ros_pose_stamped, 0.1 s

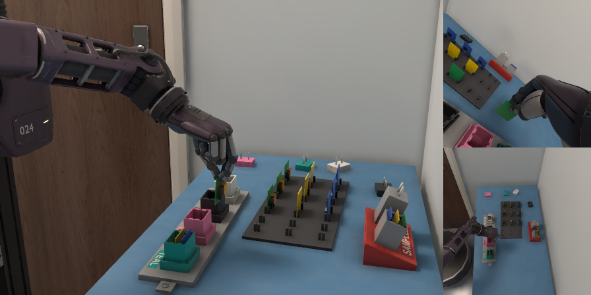R 552 -130 129, 18 -1 -98, 98 -1 18, 0, tips 13 36 103, 20 43 106, 5 43 105, -8 34 49, -18 34 44. Base. Camera 772 -839 400, -28 91 -29, 96 29 -2
pose: {position: {x: 0.5520, y: -0.1302, z: 0.1293}, orientation: {x: 0.709, y: 0.700, z: 0.063, w: 0.066}}
gripper: {position: 0.0000}
thumb: {thumb_x: 0.0127, thumb_y: 0.0357, thumb_z: 0.1033}
index: {index_x: 0.0198, index_y: 0.0429, index_z: 0.1055}
middle: {middle_x: 0.0054, middle_y: 0.0432, middle_z: 0.1046}
ring: {ring_x: -0.0078, ring_y: 0.0336, ring_z: 0.0491}
little: {little_x: -0.0180, little_y: 0.0342, little_z: 0.0444}
base: {forward: 0.0000, left: 0.0000, turn_left: 0.000}

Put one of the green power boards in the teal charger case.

pose: {position: {x: 0.5208, y: -0.1781, z: 0.1330}, orientation: {x: 0.705, y: 0.703, z: 0.068, w: 0.071}}
thumb: {thumb_x: 0.0193, thumb_y: 0.0725, thumb_z: 0.0767}
index: {index_x: 0.0133, index_y: 0.0200, index_z: 0.0923}
middle: {middle_x: 0.0028, middle_y: 0.0233, middle_z: 0.0906}
ring: {ring_x: -0.0088, ring_y: 0.0346, ring_z: 0.0473}
little: {little_x: -0.0180, little_y: 0.0351, little_z: 0.0426}
base: {forward: 0.0001, left: 0.0001, turn_left: 0.000}
